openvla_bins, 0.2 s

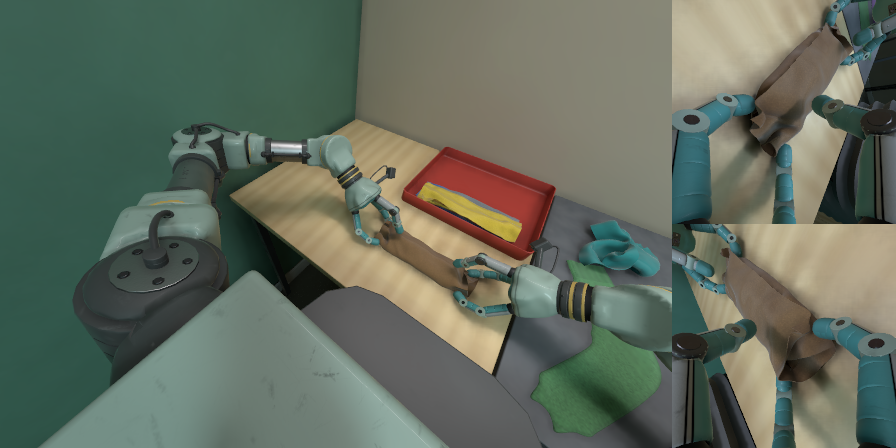R 280 117 486, -58 -2 81, 45 82 34, 61, tips 0 -38 147, 34 19 147, -34 20 147. L 131 18 569, 59 80 14, 46 -19 -87, 61, tips 0 38 147, 34 -20 147, -33 -19 147. Base. Camera 480, 0 -64 -77

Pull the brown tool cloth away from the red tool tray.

128 129 128 127 129 127 76 128 130 128 126 127 128 130 127 128 128 129 129 129 127 129 77 128 126 128 126 129 128 130 129 128 128 128 128
